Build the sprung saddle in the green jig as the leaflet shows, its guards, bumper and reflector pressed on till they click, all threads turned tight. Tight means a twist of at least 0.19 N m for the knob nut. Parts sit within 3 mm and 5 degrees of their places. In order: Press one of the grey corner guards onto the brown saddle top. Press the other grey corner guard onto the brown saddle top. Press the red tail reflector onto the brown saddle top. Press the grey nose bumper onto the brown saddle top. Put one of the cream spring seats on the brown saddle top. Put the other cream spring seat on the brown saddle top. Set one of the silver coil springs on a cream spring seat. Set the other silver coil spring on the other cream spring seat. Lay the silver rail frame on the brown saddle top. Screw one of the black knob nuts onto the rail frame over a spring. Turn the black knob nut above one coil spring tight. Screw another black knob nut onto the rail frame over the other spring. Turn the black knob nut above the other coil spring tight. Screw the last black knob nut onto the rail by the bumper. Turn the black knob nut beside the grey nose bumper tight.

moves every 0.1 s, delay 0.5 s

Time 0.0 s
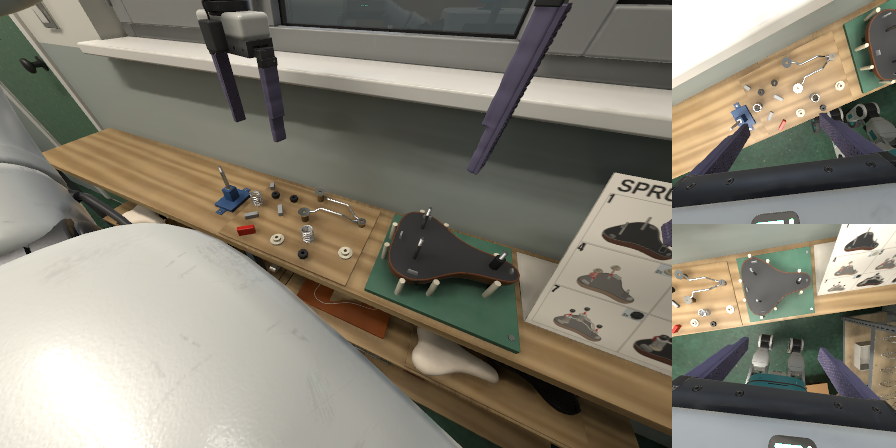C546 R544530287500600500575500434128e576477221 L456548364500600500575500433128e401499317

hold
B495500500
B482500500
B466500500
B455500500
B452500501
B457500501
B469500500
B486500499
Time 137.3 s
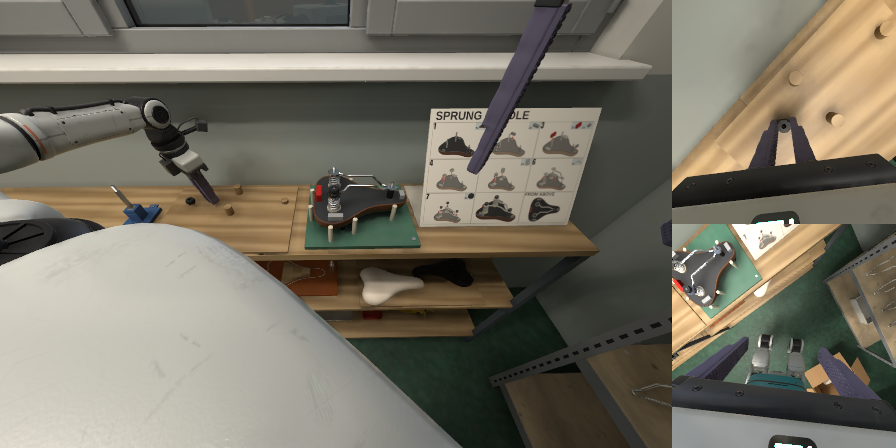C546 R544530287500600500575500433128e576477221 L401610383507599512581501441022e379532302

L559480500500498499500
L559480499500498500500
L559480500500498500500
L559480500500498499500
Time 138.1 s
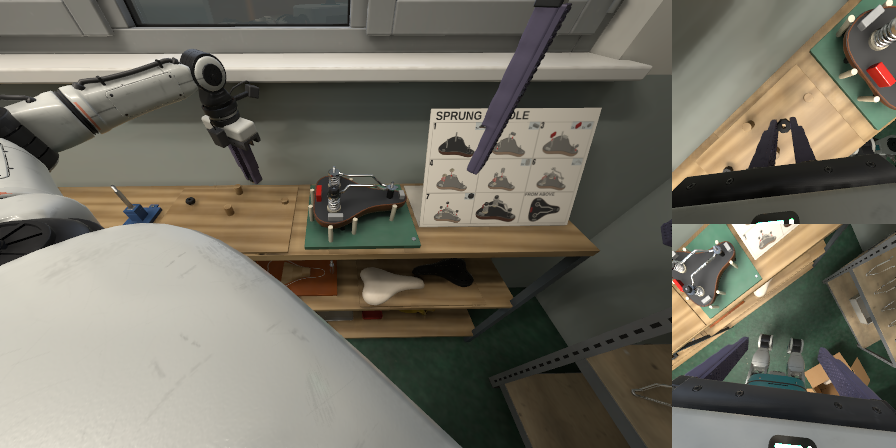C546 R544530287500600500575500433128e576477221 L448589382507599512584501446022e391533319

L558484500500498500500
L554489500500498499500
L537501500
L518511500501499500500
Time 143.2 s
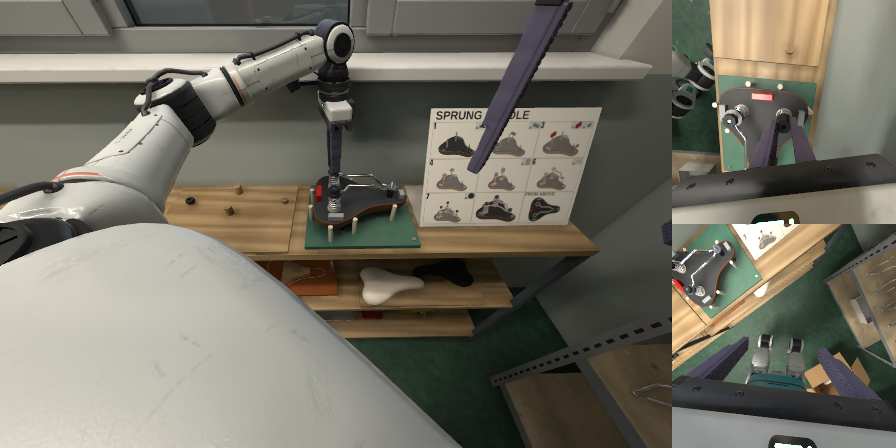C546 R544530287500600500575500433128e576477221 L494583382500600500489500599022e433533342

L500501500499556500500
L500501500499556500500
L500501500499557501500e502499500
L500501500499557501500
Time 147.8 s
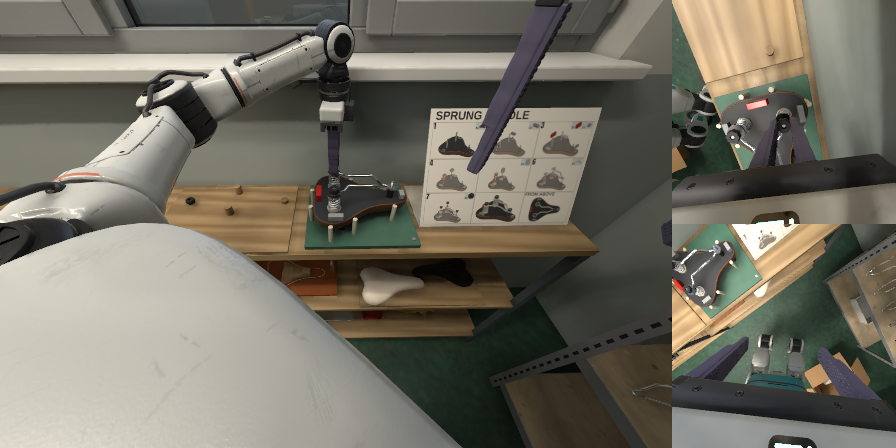C546 R544530287500600500575500433128e576477221 L495583382500600500509500600022e433533342

L500500500499558500500e501498500
L500500500499558500500
L500500500499558500500
L500500500499558500500
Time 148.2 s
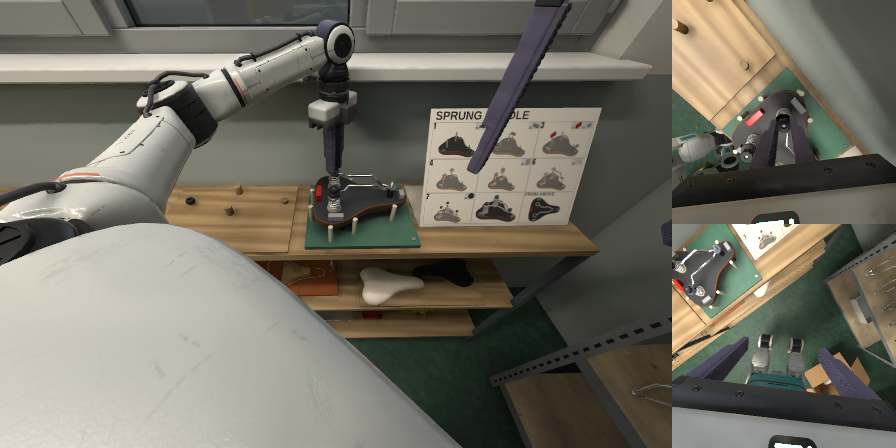C546 R544530287500600500575500433128e576477221 L495583382500600500572500570022e433533342

L500500500499558500500e501498500
L500500500499558500500
L500500500500559500500
L500500500500559501500
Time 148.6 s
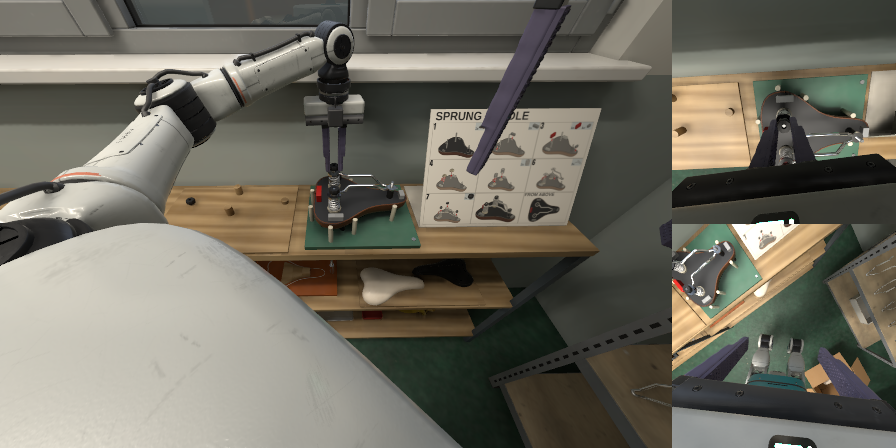C546 R544530287500600500575500433128e576477221 L494583382500600500599500488022e433533342

Re500501500 L500500500499554501510e502497500
L500500500500533500508
L500500500500511500500
hold
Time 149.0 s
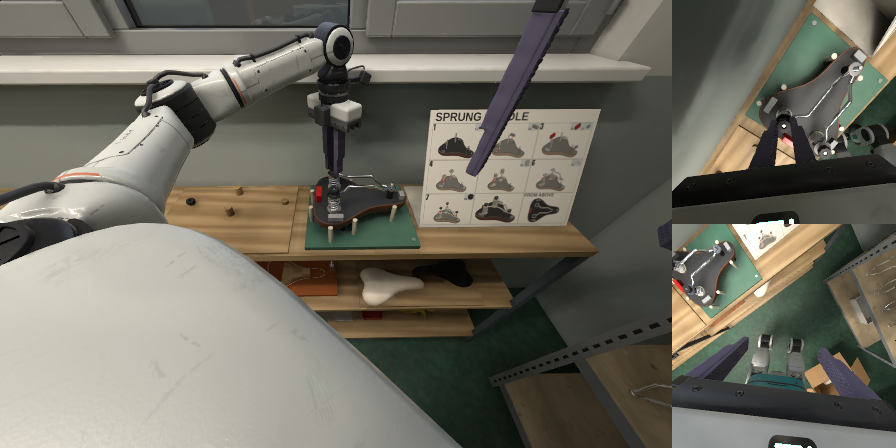C546 R544531287500600500575500433128e576477221 L494584382500600500553500415022e433534342

L500501500500496501500
L500500500500475501500
L500500499500453500500
L500500500500443500500
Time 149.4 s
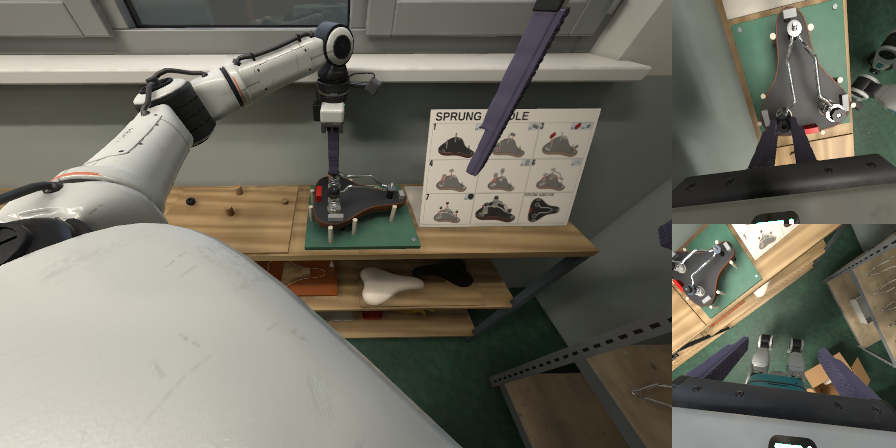C546 R544530287500600500575500433128e576477221 L494584382500600500492500400032e433533342

L500500500500442500500e499499499
L500500500500442500500
L500499500500442500500
L500500500500442500500
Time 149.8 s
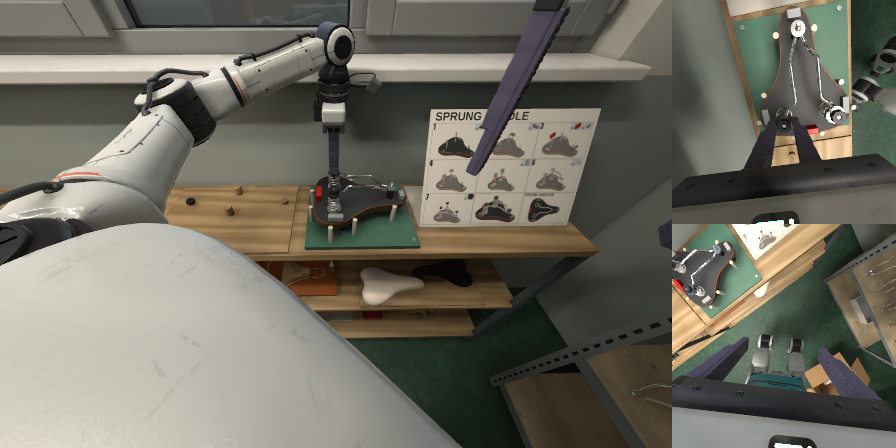C546 R544530287500600500575500433128e576477221 L495584382499600500518500402030e433533342

L500501500500442500500e500499500
L500500500500442500500
L500499500501441500500
L500500500500441501500
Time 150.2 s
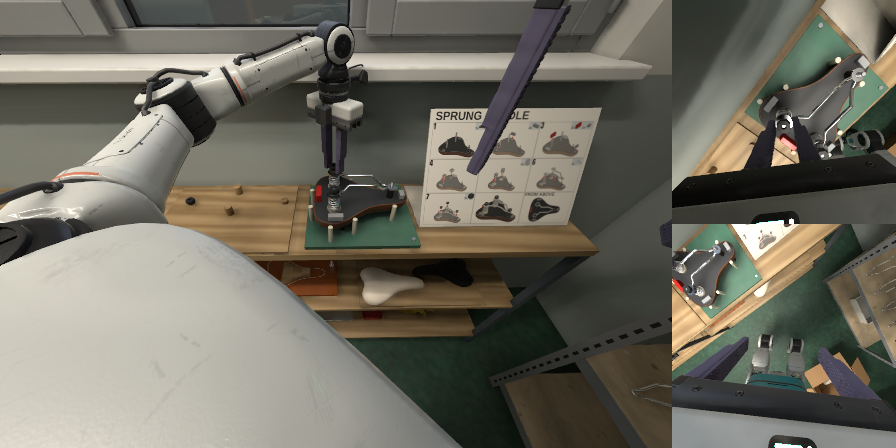C546 R544530287500600500575500433128e576477221 L495583382500600500593500463030e433533342

L500500500500442500500e501499500
L500500500501442500500
L500500500501446500470
L500500500500467500500
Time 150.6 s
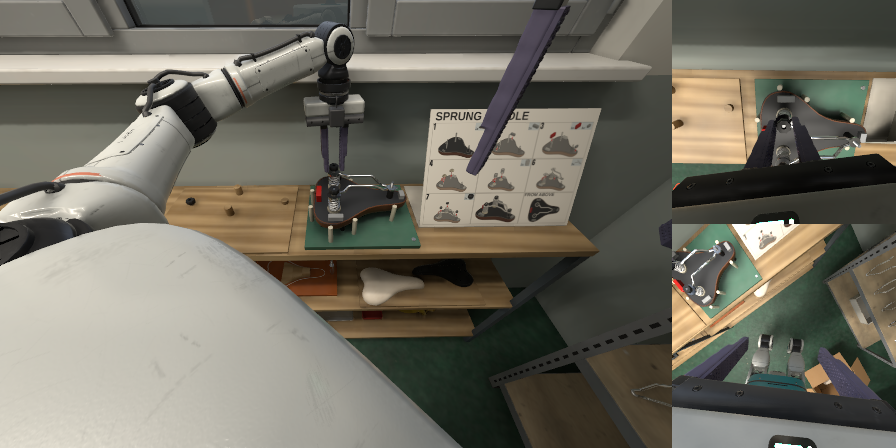C546 R544530287500600500575500434128e576477221 L495584382500600500592500539030e433534342

L500500500500489500500
hold
hold
hold
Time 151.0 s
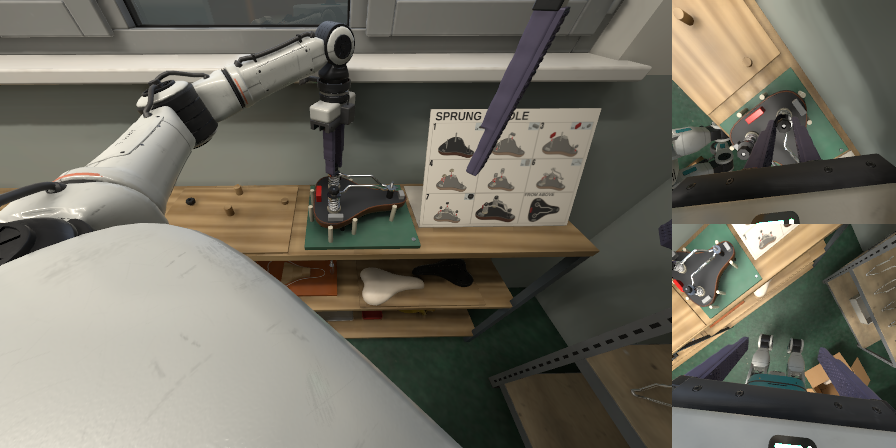C546 R544530287500600500575500433128e576477221 L494584382499600500527500596030e434534342

L500500500500504500500
L500500500500525500500e499497499
L500500500500547500500
L500500500499556500500
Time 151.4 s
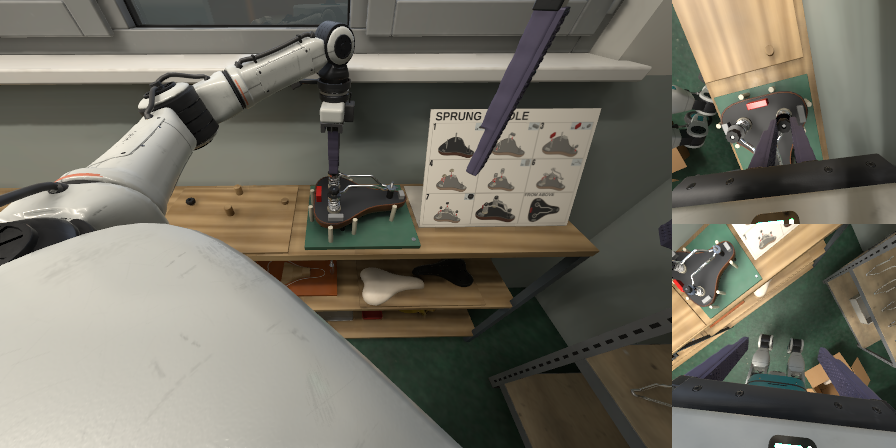C546 R544530287500600500575500433128e576477221 L495584382499600500508500600022e434534342

L500500500499558500500
L500500500499559500500e500498499
L500500500499558500500
L500500500499558500500
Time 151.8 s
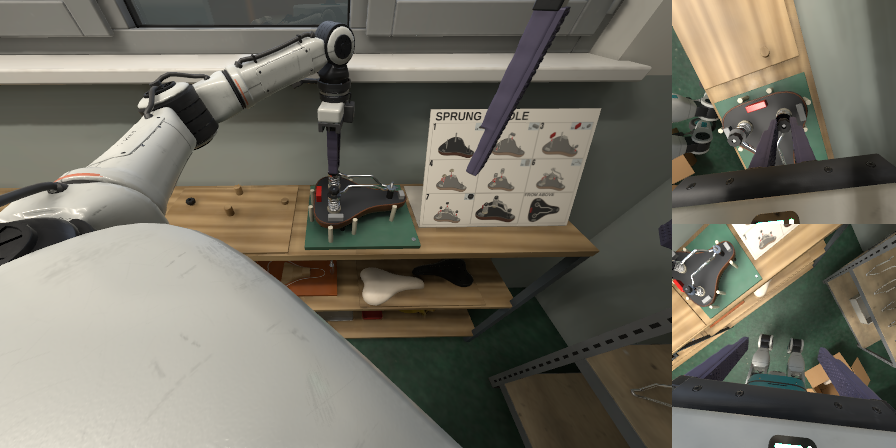C546 R544530287500600500575500433128e576477221 L495584382499600500534500594022e433534342

L500500500499558500500
L500500500499558500500e501498500
L500500500499558500500
L500500500499558500500
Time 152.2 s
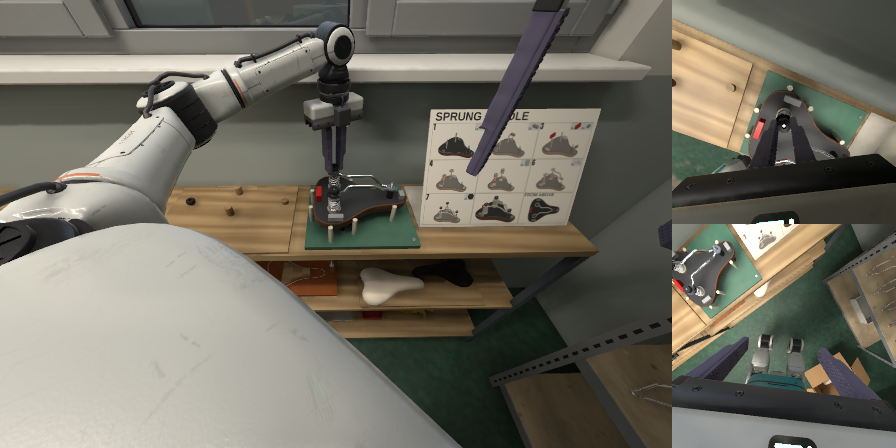C546 R544530287500600500575500433128e576477221 L495583382500600501595500532022e433533342

L500500500499559500500
L500500500499559500500e501497500
L500500499499554501500
L500500499500533501500
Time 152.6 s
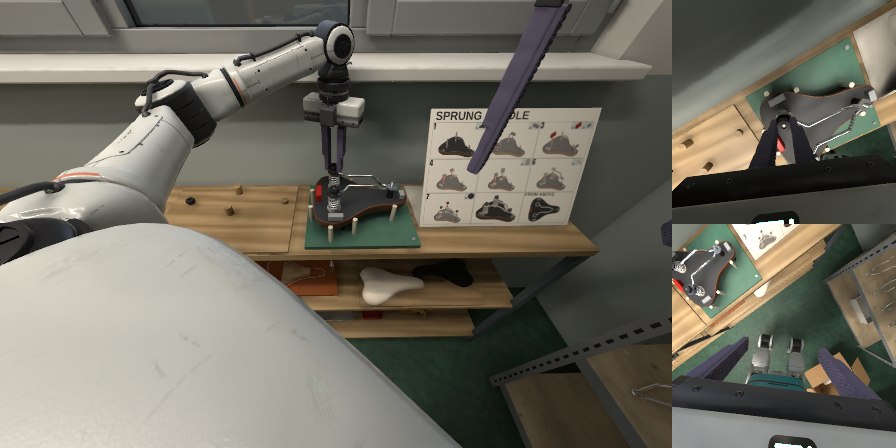C546 R544530287500600500575500433128e576477221 L494583382500600501584500446022e433533342

hold
L500500500499502500500
hold
hold
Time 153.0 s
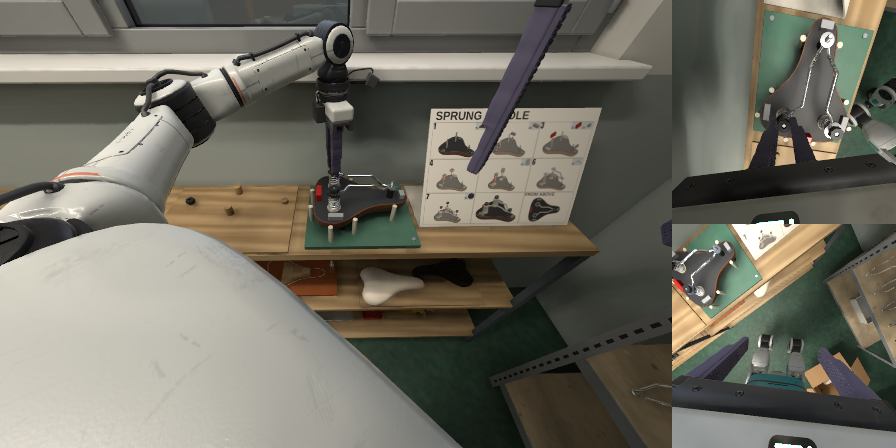C546 R544530287500600500575500434128e576477221 L494584382500600500511500401022e433533342

L500500500499499500510
L500500500499499500508
hold
hold
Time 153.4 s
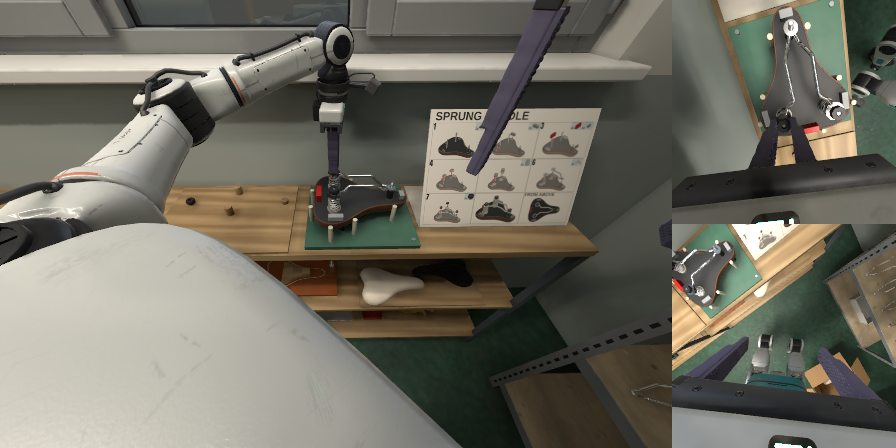C546 R544530287500600500575500433128e576477221 L494584382500600500491500400022e433533342

hold
hold
L500500500500496501500
L500500500500476501500
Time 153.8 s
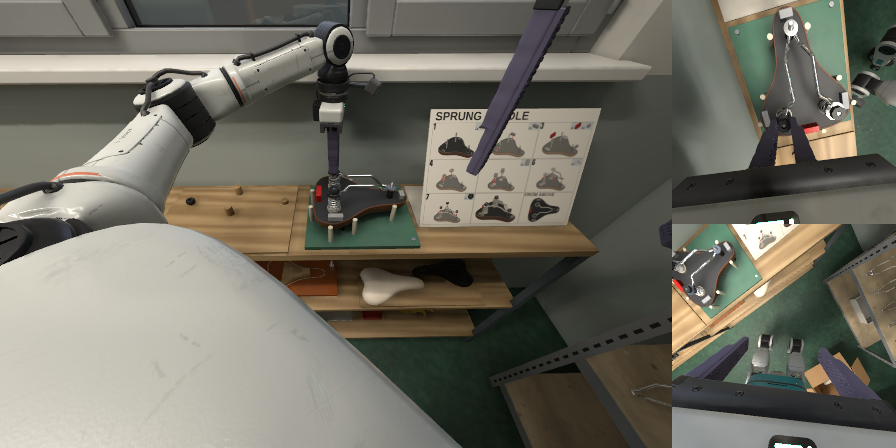C546 R544530287500600500575500433128e576477221 L494584382500600500492500400022e433533342

L500500500500453500500
L500500499501444500500e498498499
L500500500501442500500
L500499500500442500500
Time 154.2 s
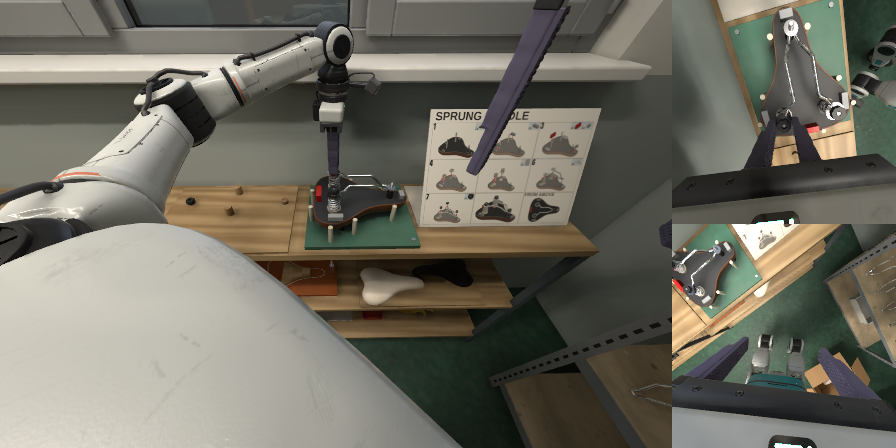C546 R544530287500600500575500433128e576477221 L494584382500600500495500400030e433533342

L500500500500442500500
L500500500500442500500
L500500500500442500500e500498500
L500500500500442500500
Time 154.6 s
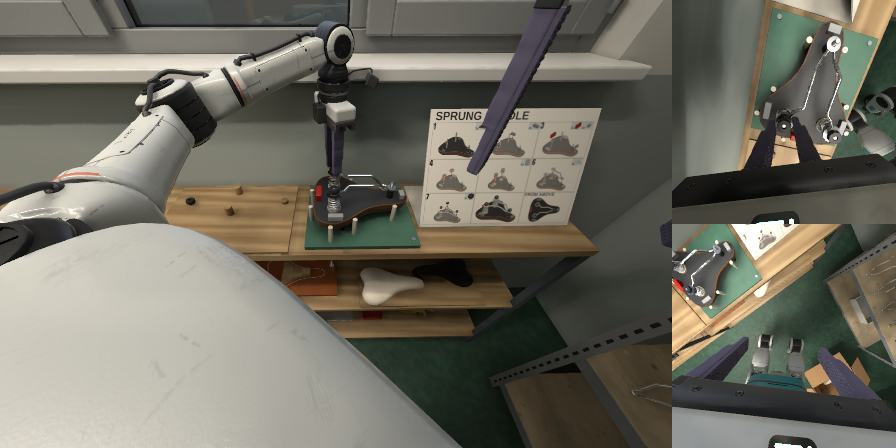C546 R544529287500600500575500433128e576477221 L495583382500600500567501426030e433532342

L500500500500441500500
L500501500500441500500
L500500500500442500500
L500500500501442500500e500499500
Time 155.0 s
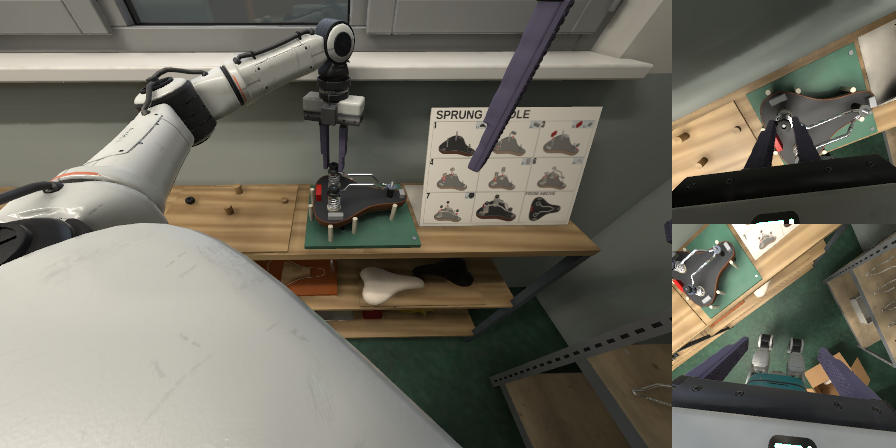C546 R544529287500600500575500434128e576477221 L494583382500600500600500495030e433532342

L500500500501446500470
L500499500500467500500
L500500500500489500500
hold
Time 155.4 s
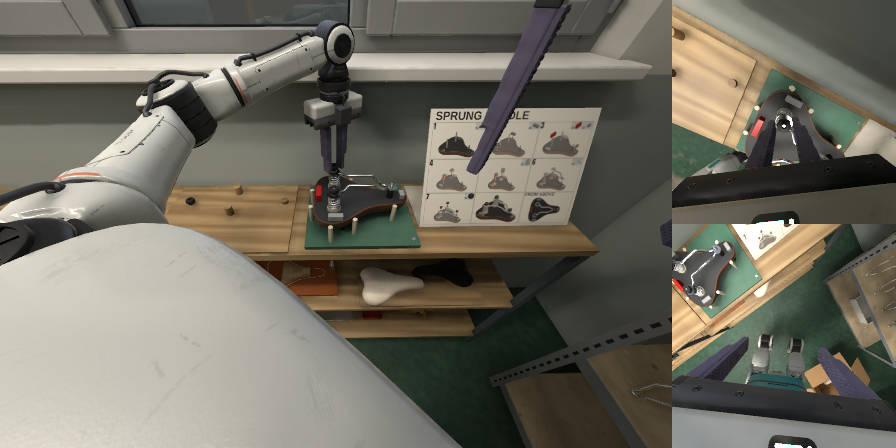C546 R544530287500600500575500433128e576477221 L494583382500600500565501576030e434534342

L500500500500505500500
L500500500500525500500
L500500500500547500500e500498500
L500500500500557500500
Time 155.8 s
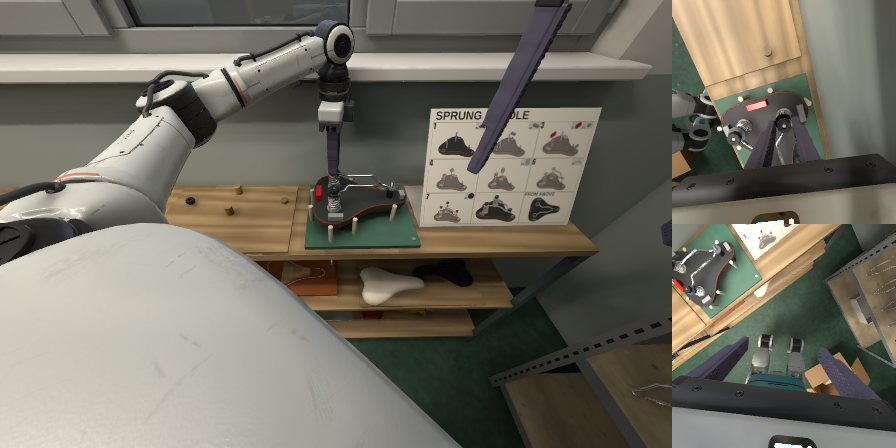C546 R544530287500600500575500433128e576477221 L494583382500600500508500600023e434534342

L500500500499558500500
L500500500499558500500e501498500
L500500500499558500500
L500500500499558500500
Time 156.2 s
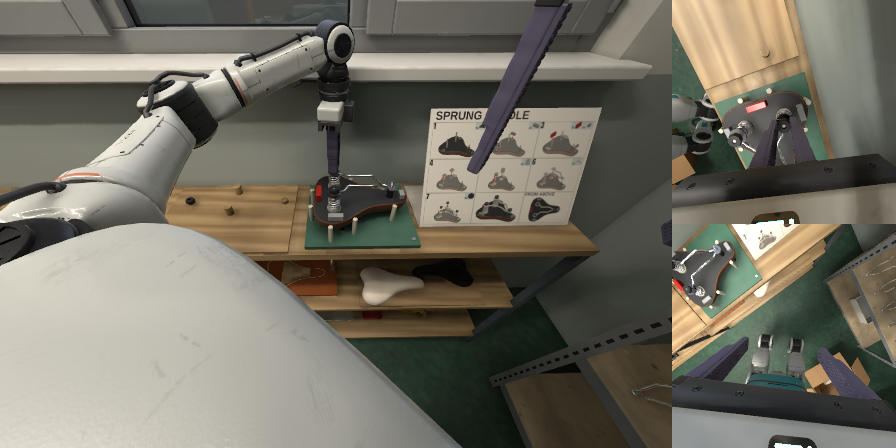C546 R544530287500600500575500434128e576477221 L494583382499600500544500590022e434534342

L500500500499558500500
L500500500499558500500e501498500
L500500500499558500500
L500500500499558500500
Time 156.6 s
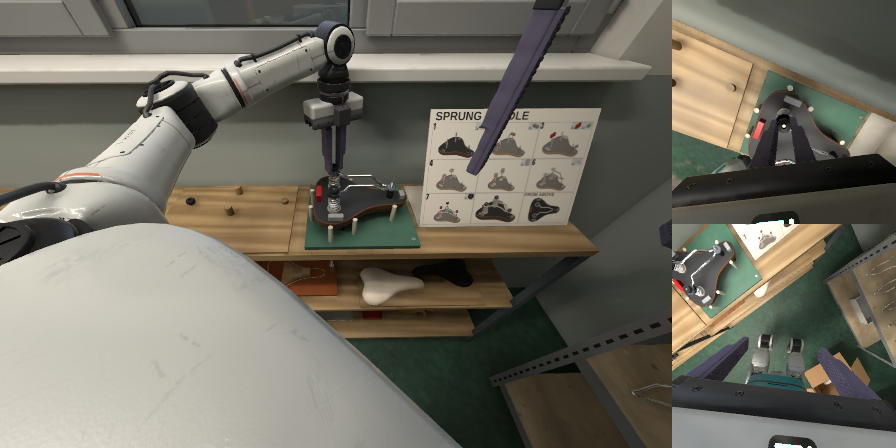C546 R544530287500600500575500433128e576477221 L494584382499600500598500521022e433533342

L500500499499558500500
L500500499499559500500e501498500
L500500500499555500510
L500500500499533500508
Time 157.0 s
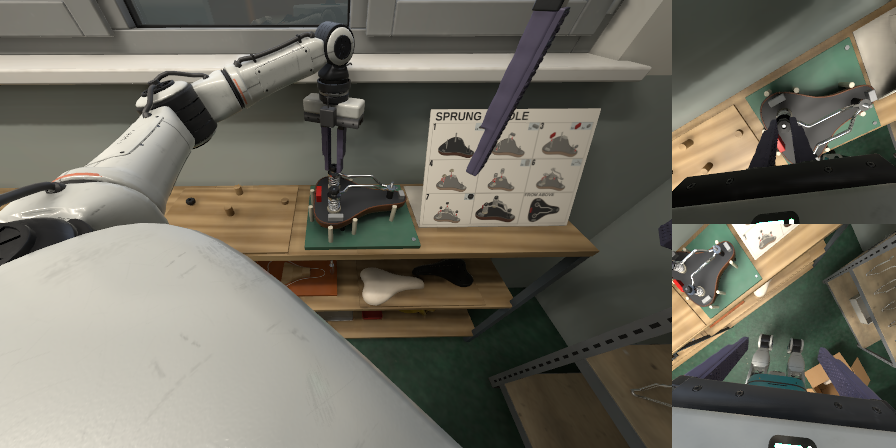C546 R544530287500600500575500433128e576477221 L495584382500600501584501446022e433533342

L500500500499511501500
hold
hold
hold
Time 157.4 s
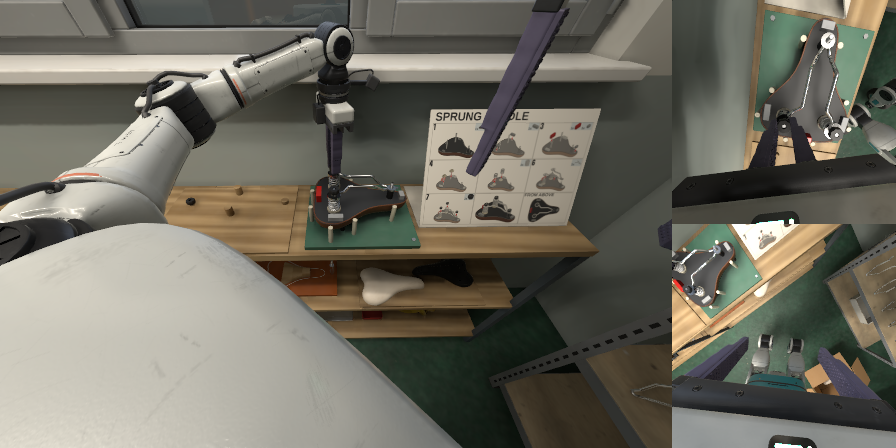C546 R544530287500600500575500433128e576477221 L495584382500600501511501401022e433533342

L500500500500495500500
L500500500500475500500
L500500500500453500500e499498499
L500500500501444500500
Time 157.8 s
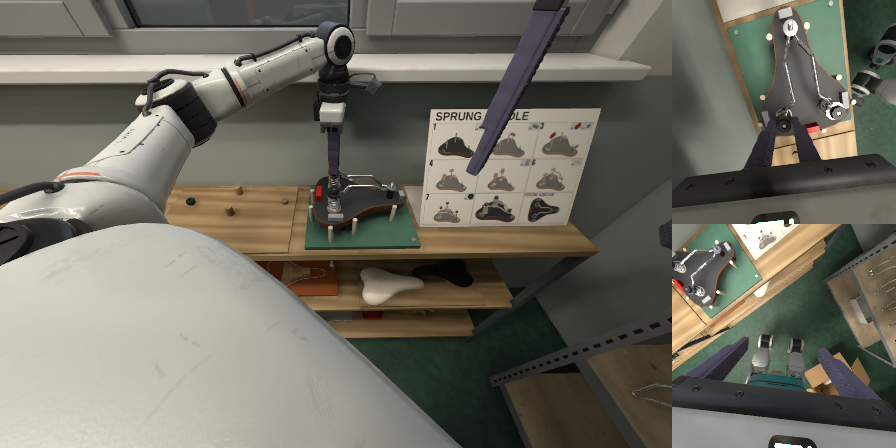C546 R544530287500600500575500433128e576477221 L495584382499600500491500400030e434533342

L499499500501442500500
L500500499500442500500
L500501500500442500500
L500500500500442500500e500498500
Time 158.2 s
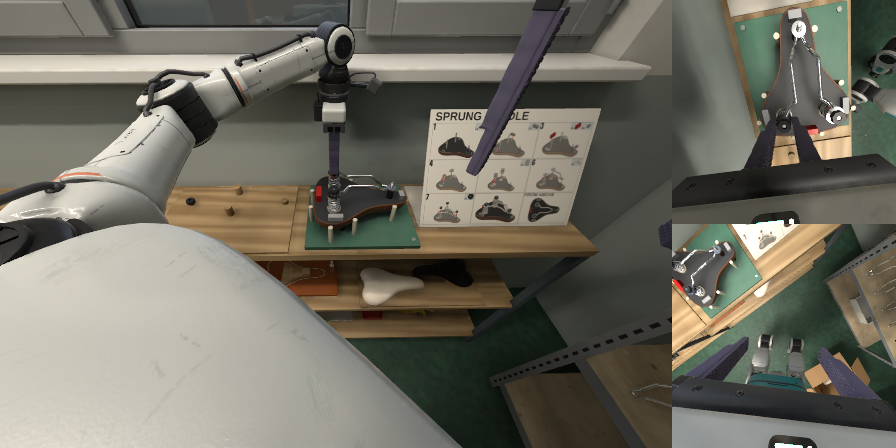C546 R544530287500600500575500433128e576478221 L495584382499600500518500402030e434533342

L500500500500442500500
L500500500500442500500
L500500500500442500500
L500500500500441500500e500499500
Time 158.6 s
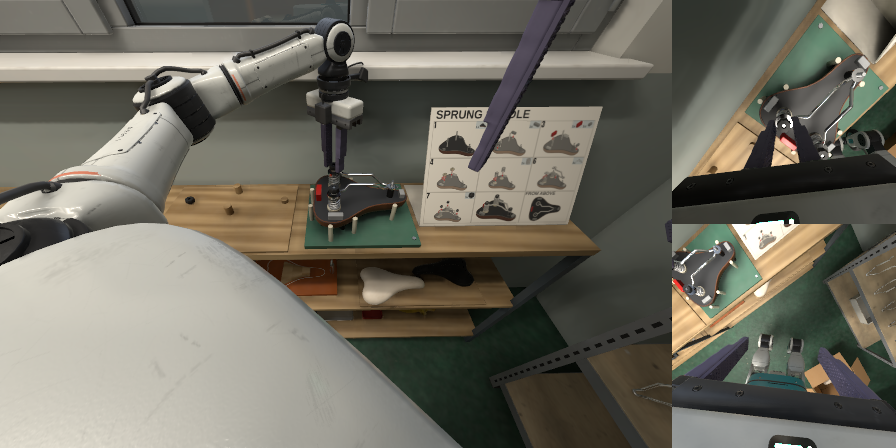C546 R544529287500600500575500434128e576477221 L495583382500600500588500452030e433533342

L500500500500441500500
L500500500501442500500
L500500500501446500500
L500500500500467500500
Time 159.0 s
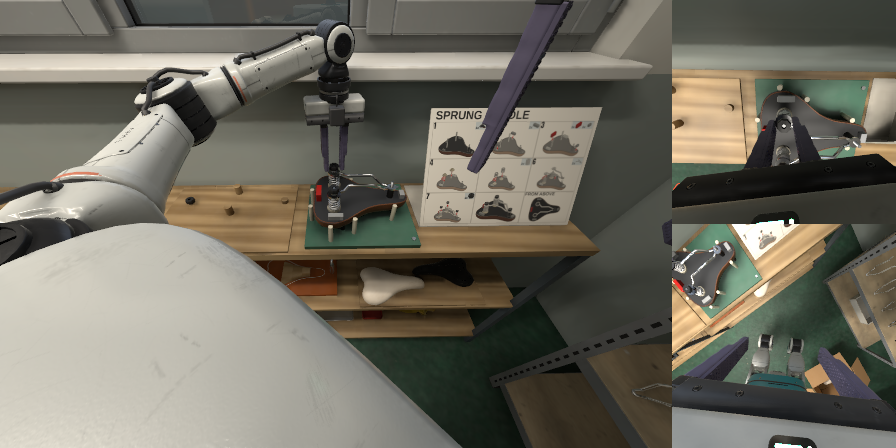C546 R544530287500600500575500433128e576477221 L495583382500600500592500539030e434533342

L500500500500489500500
hold
hold
L500500500500501500470
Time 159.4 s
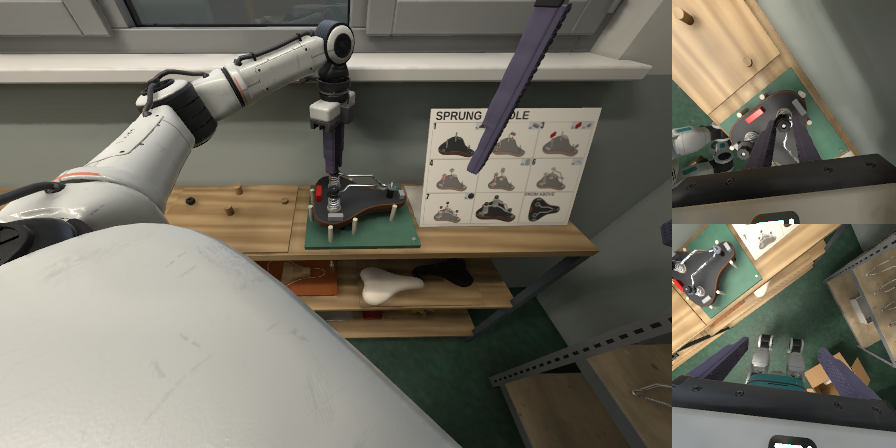C546 R544530287500600500575500433128e576477221 L495583382500600500527500596030e433534342

hold
hold
hold
hold
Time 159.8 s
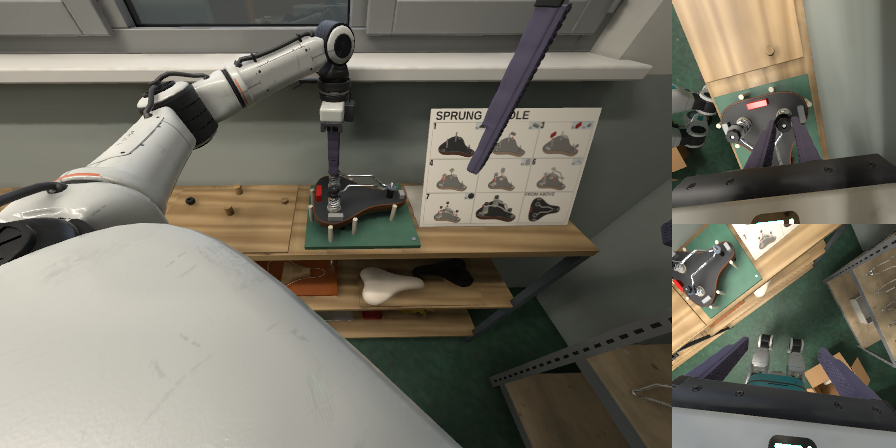C546 R544530287500600500575500433128e576477221 L495583382500600500508500600030e434534342

hold
L500499500500504500500
L500500500500525500500e500497500
L500500500500547500500
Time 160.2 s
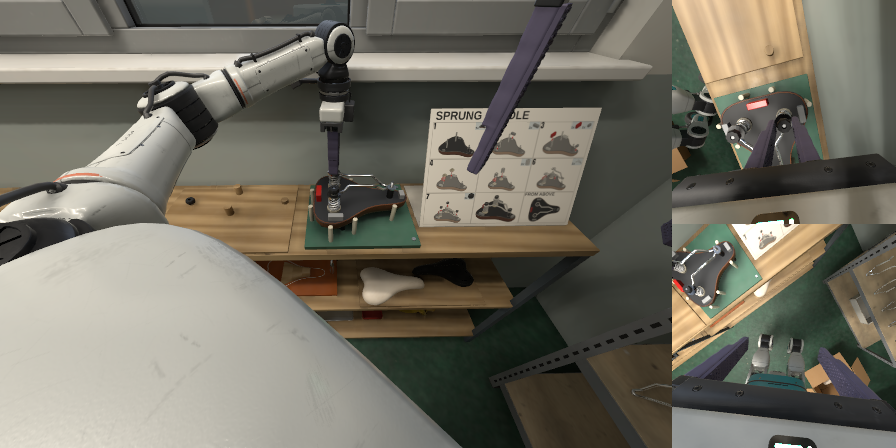C546 R544530287500600500575500433128e576477221 L494583382500600500509500600022e434534342

L500500500499556500500
L500500500499558500500
L500500500499558500500e500497499
L500500500499558500500
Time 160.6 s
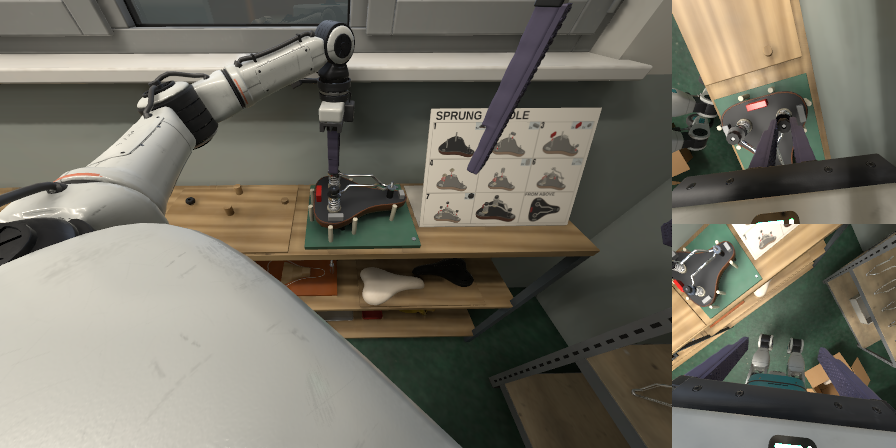C546 R544530287500600500575500434128e576477221 L494584382500600500525500597022e433534342

L500500500499558500500
L500500500499558500500
L500500500499558500500
L500500500499558500500e501497500
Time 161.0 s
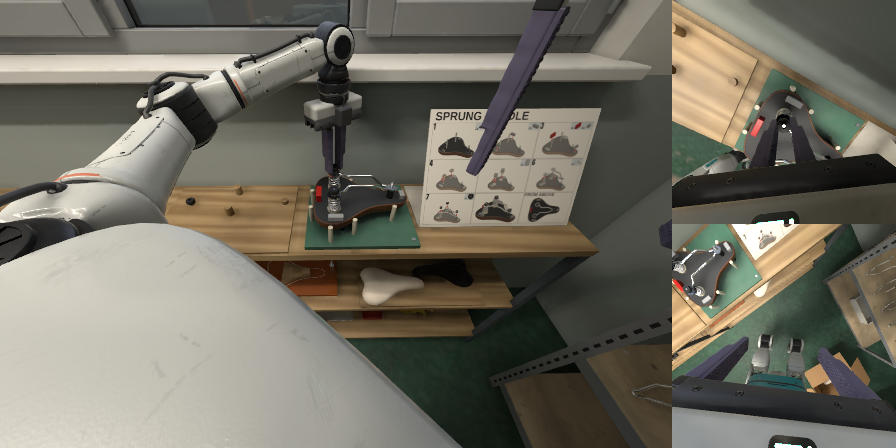C546 R544530287500600500575500433128e576477221 L495584382500600500591500542022e433533342

L500500500499558500500
L500500500499558500500
L500500500500558500500
L500500500500554500510e501497500
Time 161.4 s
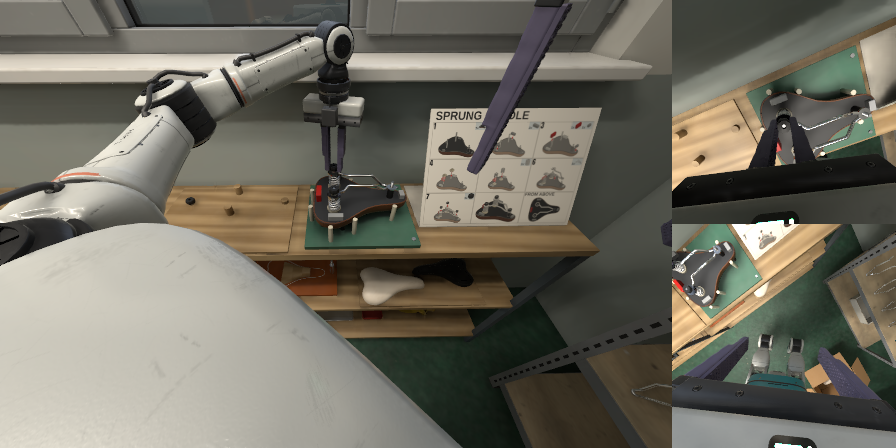C546 R544530287500600500575500433128e576477221 L495583382500600500590500456022e433534342

L500500500499534501508
hold
hold
L500500500500496500500
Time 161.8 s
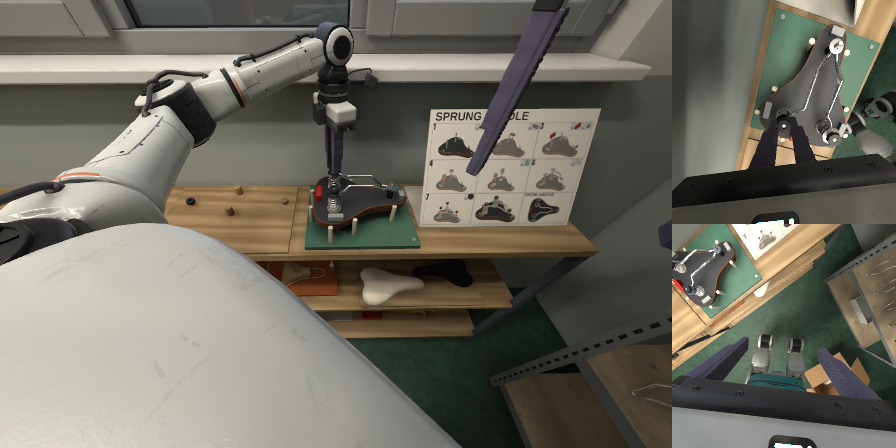C546 R544530287500600500575500433128e576477221 L495584382500600500512500401022e433533342

L500500500500475500500
L500500500500453500500
L500500500501444500500
L500500500501442501500e500500500
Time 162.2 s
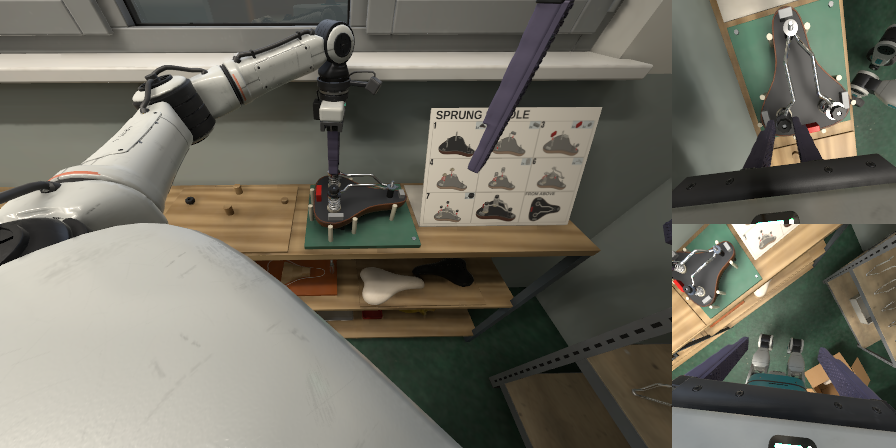C546 R544529287500600500575500433128e576477221 L495583382500600500492500400032e433532342

L500500500500441500500
L500500499500442500500
L499500500500442500500e499499499
L500499500500442500500
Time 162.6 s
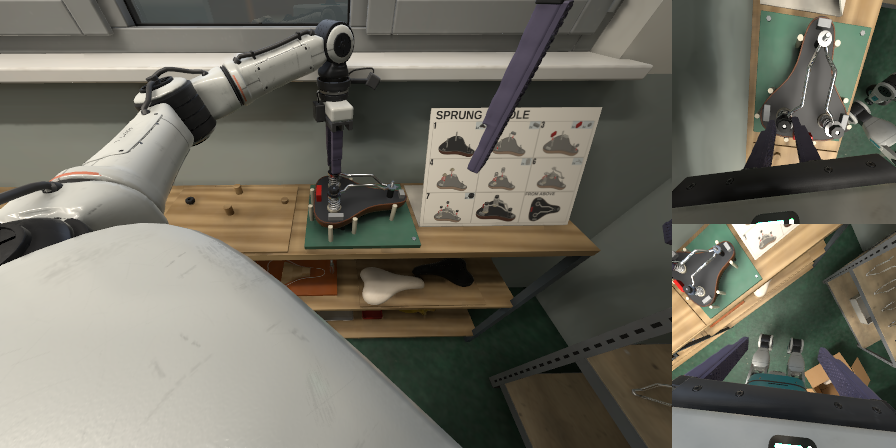C546 R544530287500600500575500433128e576477221 L495583382500600500549500413030e433533342

L500499500500442500500
L500500500500442500500
L500501500500442500500e499498499
L500500500500442500500
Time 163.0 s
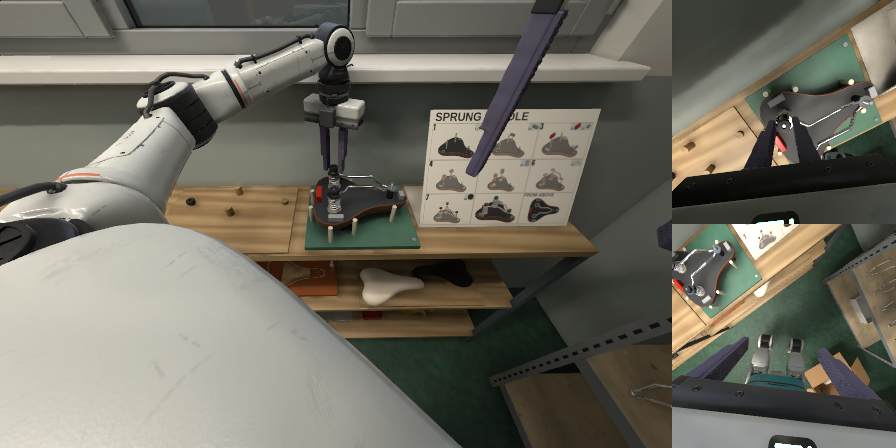C546 R544530287500600500575500433128e576477221 L495584382500600500599501484030e433533342

L500499500501442500500
L500500500501446500470
L500500500500467500500
L500500500500489500500
